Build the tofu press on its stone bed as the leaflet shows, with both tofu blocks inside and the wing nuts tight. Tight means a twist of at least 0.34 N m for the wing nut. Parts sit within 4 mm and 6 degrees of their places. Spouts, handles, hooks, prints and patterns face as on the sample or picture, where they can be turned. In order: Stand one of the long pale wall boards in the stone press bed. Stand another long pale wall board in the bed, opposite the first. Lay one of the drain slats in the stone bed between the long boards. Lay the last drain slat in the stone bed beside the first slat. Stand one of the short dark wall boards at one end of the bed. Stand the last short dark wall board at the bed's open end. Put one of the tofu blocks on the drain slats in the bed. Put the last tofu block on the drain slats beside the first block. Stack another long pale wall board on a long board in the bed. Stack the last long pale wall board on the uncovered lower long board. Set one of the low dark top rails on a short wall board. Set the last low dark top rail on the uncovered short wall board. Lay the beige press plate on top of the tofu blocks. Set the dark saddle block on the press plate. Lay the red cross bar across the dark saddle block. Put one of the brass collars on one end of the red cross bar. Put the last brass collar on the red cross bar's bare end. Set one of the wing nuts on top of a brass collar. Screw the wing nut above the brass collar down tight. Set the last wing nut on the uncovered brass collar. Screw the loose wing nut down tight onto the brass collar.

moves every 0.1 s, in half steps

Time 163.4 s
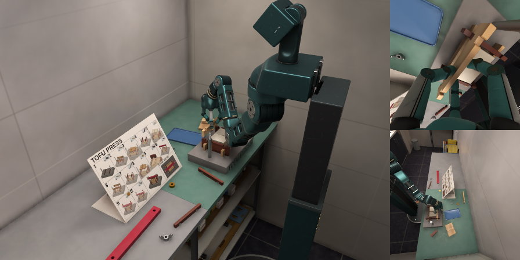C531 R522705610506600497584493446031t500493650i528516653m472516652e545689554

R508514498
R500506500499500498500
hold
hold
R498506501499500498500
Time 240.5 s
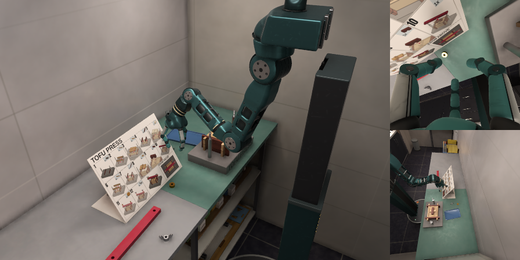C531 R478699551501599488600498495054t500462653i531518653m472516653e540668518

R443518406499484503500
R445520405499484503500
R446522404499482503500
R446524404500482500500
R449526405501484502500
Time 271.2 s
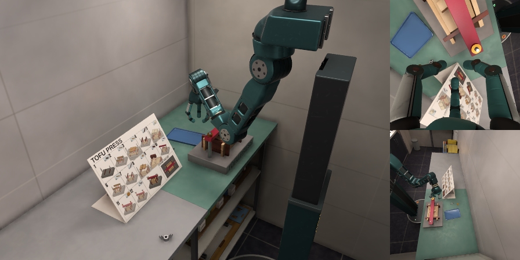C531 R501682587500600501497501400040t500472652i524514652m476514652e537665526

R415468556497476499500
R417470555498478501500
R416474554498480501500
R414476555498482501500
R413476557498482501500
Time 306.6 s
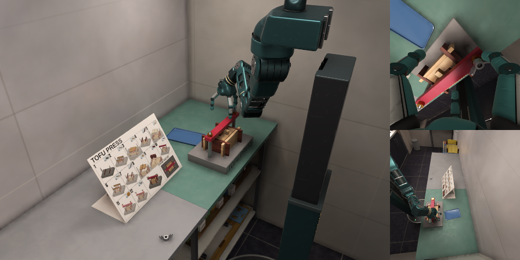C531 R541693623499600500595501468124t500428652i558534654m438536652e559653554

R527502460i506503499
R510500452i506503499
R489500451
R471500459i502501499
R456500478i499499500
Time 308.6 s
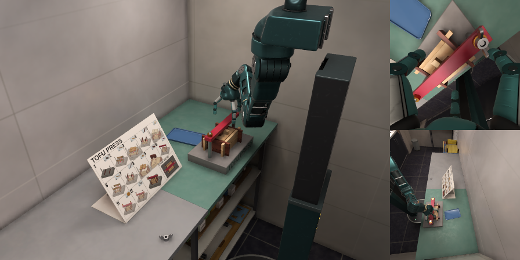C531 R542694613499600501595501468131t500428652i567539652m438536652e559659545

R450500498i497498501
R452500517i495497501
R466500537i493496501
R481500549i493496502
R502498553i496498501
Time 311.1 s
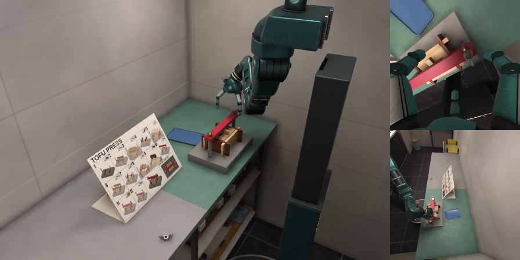C531 R547688622500600499600500492128t500428652i562536652m438536652e562649558

R518498534500466500500
R516498535500466500500
R515500533500468500500
R515500528500472500500
R511500522500480500500
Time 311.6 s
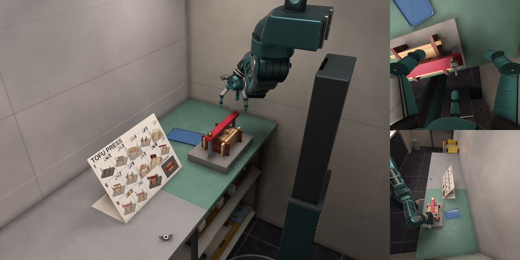C531 R552688631500600499598500522128t500428652i562536652m438536652e564636570

R507498515502486499500
hold
hold
R499500498500500500500
hold
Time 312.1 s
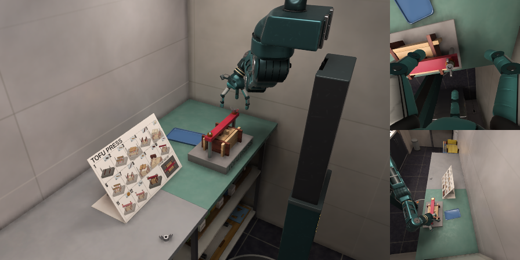C531 R553688633501600500596499528128t500428652i562536652m438536652e564632572

hold
Rt500508500i493496500m508496500
Rt500527502i478487502m522488502
R500500500t500532501i478488501m522488501
Rt500531499i480488500m519489500
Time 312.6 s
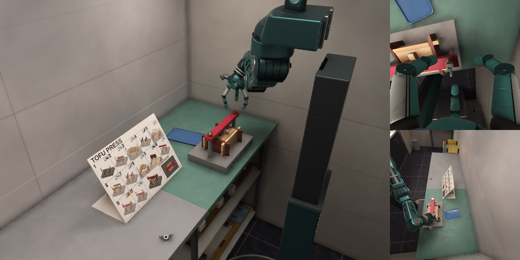C531 R553688633501600500596500528078t500457654i543525654m457525653e564632572

Rt500522497i482490499m517490499
Rt500512499i484491499m515491500
Ri488493499m512493499
Ri494496499
hold
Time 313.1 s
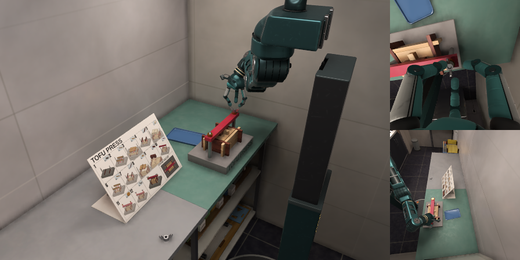C531 R553688633501600500596500528039t500473653i524514652m475514652e564632572

hold
R499500498501494502500m501499500
R497500499501486502500
R497500499500476500500
R496504500500474500500
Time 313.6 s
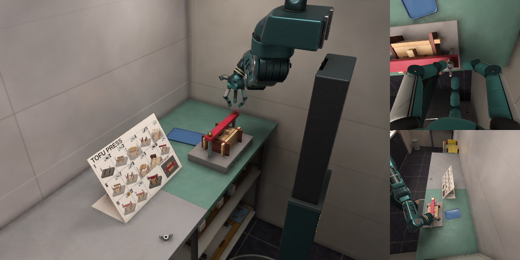C531 R552688633500600500592500540038t500473653i524514652m477513652e564630574

R497520499500490500500
R500532500500512500500
R503524498500528500500
R504508500500536500500
R506502499500538500500
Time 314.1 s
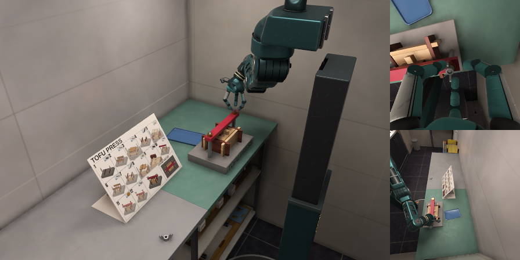C531 R553692633500600500597500523038t500472653i524514652m477513652e565632572

R505502497500538500500
R503502498500538500500t500501499
R503502498500538500500t500502499
R503500498500538500500
R503500498500538500500i499499500
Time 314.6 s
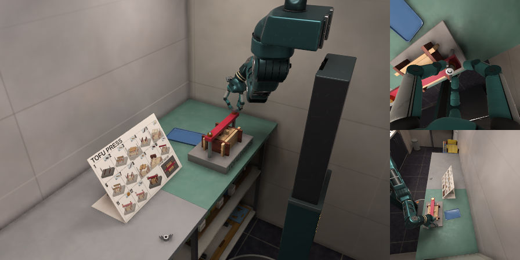C531 R554692632500600500599500489038t500472652i524514652m477513652e565641566

R503500498500538500500t500504498i495497498m505497498
R503500498500538500500t500508497i491495496m509495496
R502502496502538499500i491495496m509495496
R502500499502538499500m508495497
R502500499500538500500i498499500
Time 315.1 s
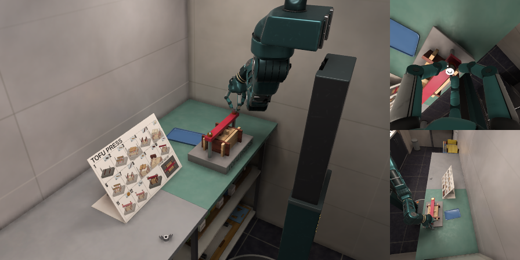C531 R555693631500600500590500455027t500473652i514508648m481511650e565648560

R502500499500538500500t500506498i501500501m505497499
R501500497500538500500t500505499i502501502m503498499
R501500497500540500500t500504499i504502502m502499500
R501500497500540500500t500504499i504503502m501500500
R499500498500538500500t500503499i504502501m499500500
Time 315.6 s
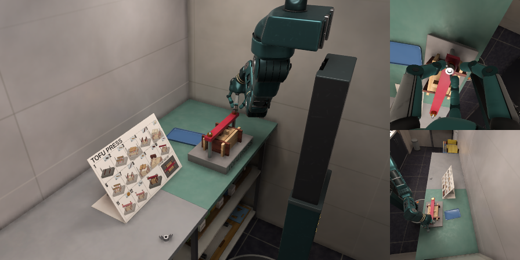C531 R555692630499600500569501428031t500471653i518511651m481511651e563652555

R499502498500538500500i503502501m499501500
R500502500500536500500t500503499i503502501m498501501
R498500501499528498500
R498500504499518498500t500506498i499500499m499500500
Rt500508498i497498499m501500500
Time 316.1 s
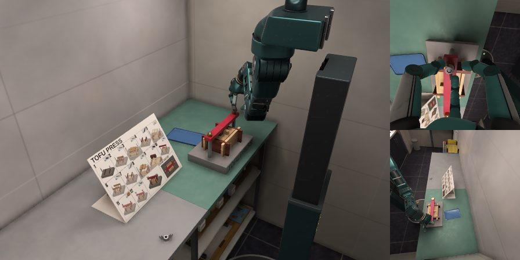C531 R555692629499600500552500415034t500469653i521512651m482510651e562655552

R499502505500506500500m501499499
Rt500509498i496498499m502499499
Ri498499499
Rt500508498i501500500m499500500
R499502505499500498500t500506498i503501500m499501500
R498502508499494498500i503502501m498501500
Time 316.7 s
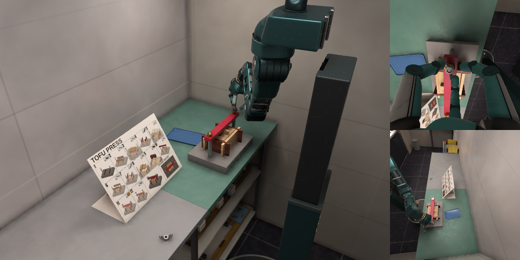C531 R555692629499600500552501415032t500470653i518511650m482510651e562655551

R498502508500486500500t500505499i503502501m497502501
R500500507500482500500t500506498i500500501m500500501
R499492505499482498500t500507498i496498499m503498499
R500484504499484498500i497498499
R499476503t500505499m502499499
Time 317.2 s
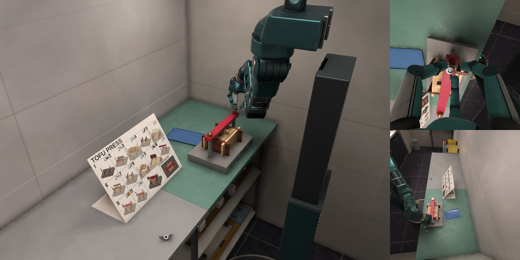C531 R555691630500600500565500424028t500475652i518510651m482510650e563653554

R502474499i501500501
R501484497t500496501i506503502m494504502
hold
hold
hold
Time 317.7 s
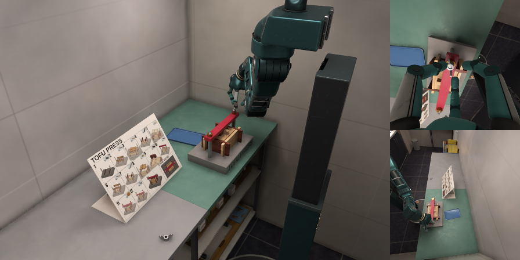C531 R555688630500600500565500424036t500473652i523513652m478513652e563652555

R501500497500498500500
R501498495499496503500
R501498495499496503500
hold
hold
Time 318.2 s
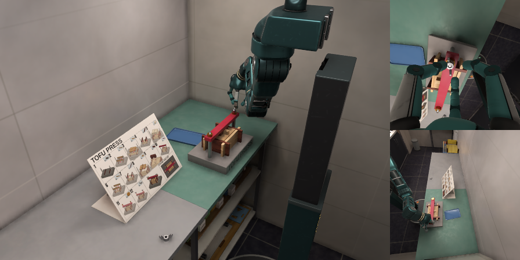C531 R555687630499600500567501426037t500473652i523513652m477513652e563652555

hold
R488492491499492498500
R474484476499484498500
R452484456499472498500
R435488439499462498500
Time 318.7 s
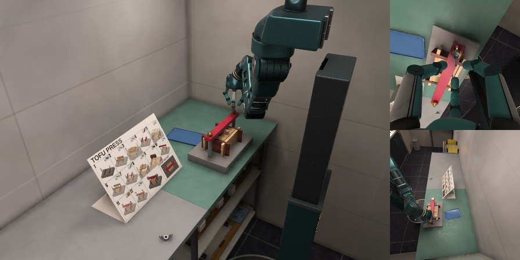C531 R548685623500600499577499437037t500473652i523513652m477513652e561654553

R427492430499456498500
R425498422497456499500
R425504419497458499500
R430508419497460499500
R433510417497462499500
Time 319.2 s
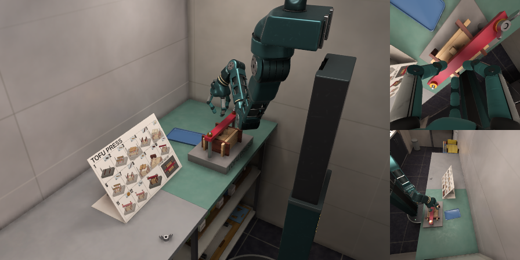C531 R529685602502600499596498471037t500473652i523513652m477513652e554660543

R434512414498462501500
R435514413498464501500
R439514411498466501500
R441516410497466502500
R443516410497468502500
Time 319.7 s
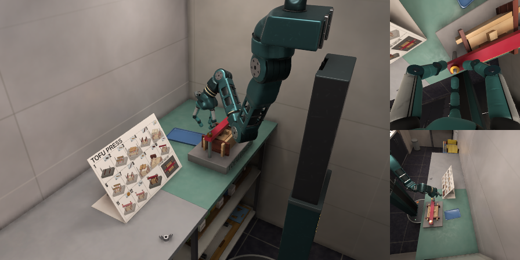C531 R512689579502600499600498503037t500473652i523513652m477513652e549666529

R447518408497468502500
R448518407497468502500
R450518406495468503500
R450520406495468503500
R453522407497466502500
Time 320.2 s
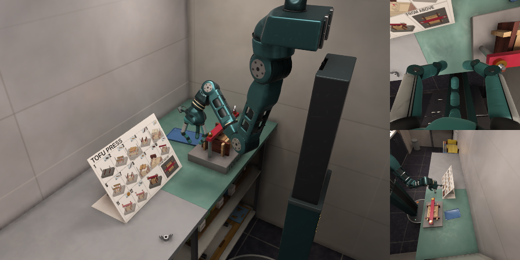C531 R499694553501600496594500533037t500473652i523513652m477513652e548670517

R455522406497466502500
R456522405495466503500
R458524404495466503500
R460528403497464502500
R460528403497462502500
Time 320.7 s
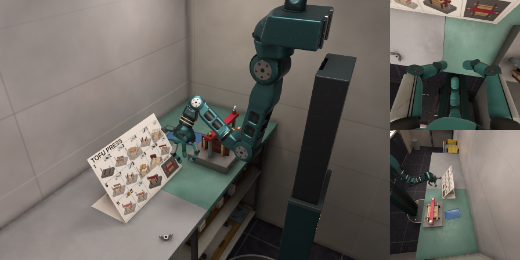C531 R487701527502600494579502562037t500473652i523513652m477513652e549671508

R463530403497460502500
R463532403498460501500
R465534404498458501500
R465532404499456503500
R469534402501454502500
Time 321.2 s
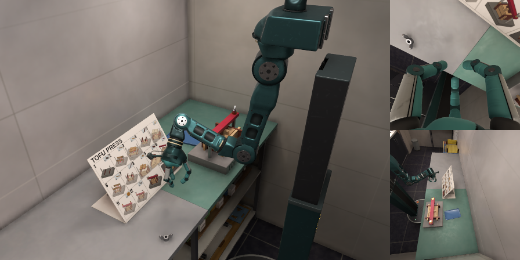C531 R478709502503600495549502587037t500473652i523513652m477513652e546671503

R470534401501454502500
R472534400502452503500
R475534401500450504500
R479536400500450504500
R482536401500452504500
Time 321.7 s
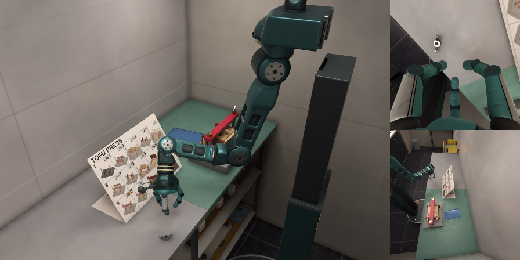C531 R472719475502600499506500600037t500473652i523513652m477513652e538670499

R486542408500454504500
R490546422500460504500
R494542455499476503500
R500534484498490501500
R500520500
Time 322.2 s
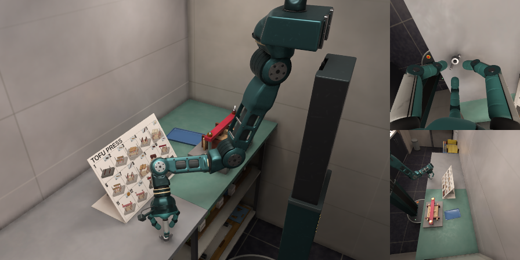C531 R470729461501600500481500598037t500473652i523513652m477513652e531667493

hold
hold
hold
R499514498500502500500t500502500i499499500m501499500
R499530498t500503499i495497498m504498498
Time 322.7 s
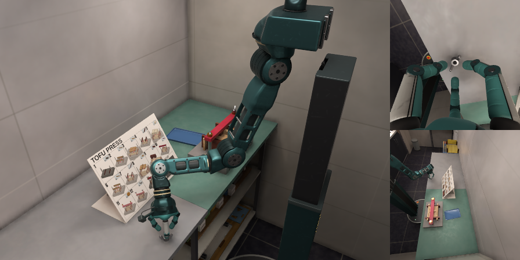C531 R470732461500600500483500598035t500474652i523513652m478513652e531667493

R500540500500502500500t500501500i499499500m501499500
R498540501t500504499i495497498m505497498
R498534501t500500501i502501501m499501501
R500524500t500503499i496498499m503498499
R500512500t500498501i503501502m497502502
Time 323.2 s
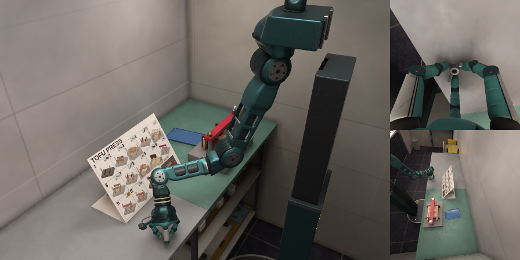C531 R470740461501600500483500599028t500477651i519511651m481511651e529667493

Ri502501501m498501501
R500500500i503502501
Ri503502501
Rt500502500i499499500m502499500
Rt500505500i497498500m504498500
hold
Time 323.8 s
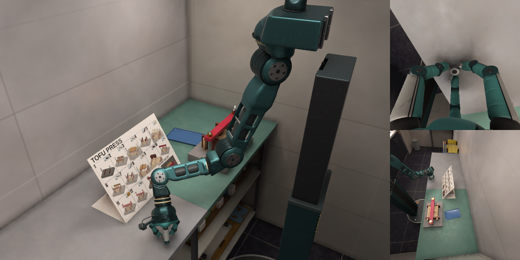C531 R470740461500600500483500599027t500479652i519511652m481511652e529667493

Rt500505500i496498500m504498500
Rt500504500i496498500m504498500
Rt500504500m504498500
Rt500499500i496498500m504498500
Rt500499500i496498500m500500499
Ri495497500m499500500
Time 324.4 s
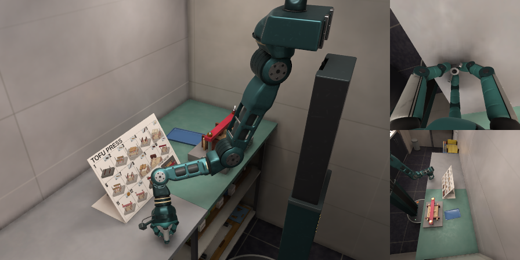C531 R470740461500600500483500599019t500481653i515509653m485509653e529667493

Rt500501500i499500500m501499500
R502500499t500508497i493496496m509495496
R502500499500500500500t500514493i486492491m517490491
R500500500t500517492i481489488m520488488
Ri483490489
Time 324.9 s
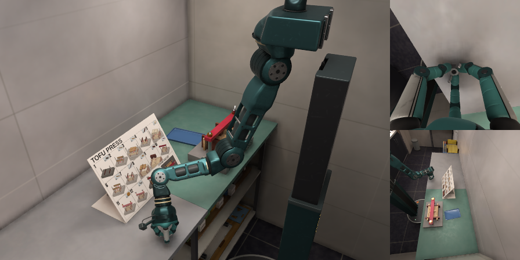C531 R470740461500600500483500599014t500483652i512507651m487508652e530667493

R500500500t500515492
Rt500513494i487492492m516490491
Rt500510495i490494494m513492493
hold
hold
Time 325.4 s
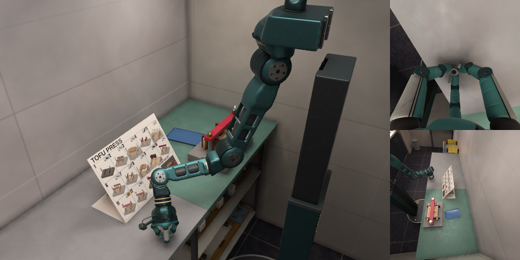C531 R470740461500600500483500599014t500483652i512507651m486508652e529667493

R500484500
R499466505500502500500
R497454525500506500500
R494448548500510500500
R492452575500516500500t500512494i488492493m515490491
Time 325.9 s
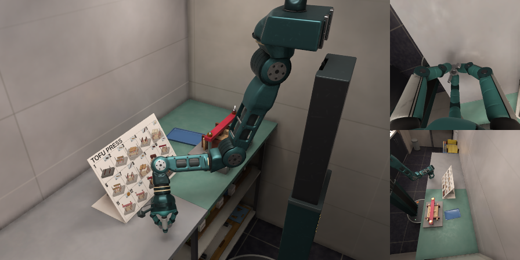C531 R469730468500600500489500599014t500483652i512507651m486508652e532668495

R490458592499520498500t500514493i486491492m517489490
R492466603499522498500t500515492i485490490m519488488
R493468605501524497500i485490490m519488488
R498468604501526497500i485490490m518488488
R499468603500526500500i485490491m518487488
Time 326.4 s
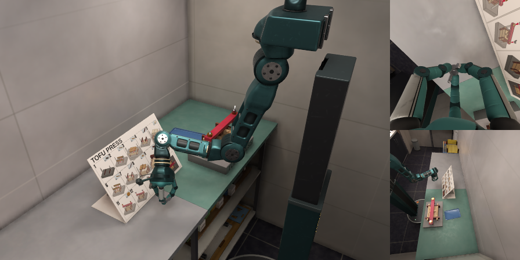C531 R467721495501600498511502599014t500484652i511507651m486508652e534669503

R501470602498526501500i485490491m518487488
R502470604499526498500i485490491m518487488
R500468605499526498500i485490491m518487488
R502468604500526500500i485490491m518487488
R502470604500524500500i485490490m518487487
